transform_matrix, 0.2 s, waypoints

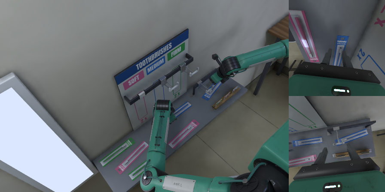R 594 -216 185, 41 0 -91, 1 -100 0, 66. L 638 81 61, 12 -24 -96, 99 -6 14, 35. Base. Camera 96 508 1217, 53 -29 -80, -61 -78 -13
right matrix: 0.914 0.006 0.405 0.594 0.008 -1.000 -0.002 -0.216 0.405 0.005 -0.914 0.185; gripper: 0.066
left matrix: 0.093 0.988 0.122 0.638 0.968 -0.061 -0.241 0.081 -0.231 0.140 -0.963 0.061; gripper: 0.035
base: 0.000 0.000 0.000

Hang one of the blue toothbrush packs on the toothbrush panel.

right matrix: 0.913 0.006 0.407 0.599 0.007 -1.000 -0.001 -0.221 0.407 0.004 -0.913 0.149
left matrix: 0.053 0.994 0.094 0.641 0.971 -0.029 -0.237 0.083 -0.233 0.104 -0.967 0.056
